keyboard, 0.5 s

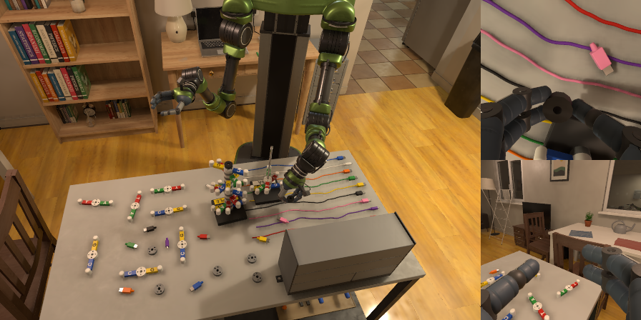R -294 738 989, -70 2 -71, -71 -14 69, 44, tips 0 -31 145, 12 30 146, -12 30 146. L 219 1011 773, 0 100 -1, -90 -1 -43, 19, tips 0 18 143, 12 -18 146, -12 -19 146. Base. Camera 1837, 2 72 70, 100 -2 0

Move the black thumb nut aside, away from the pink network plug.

R> x1 L> d51 f27 w23 x15 thumb 0 3 3 index 0 -3 2 middle 0 -2 3
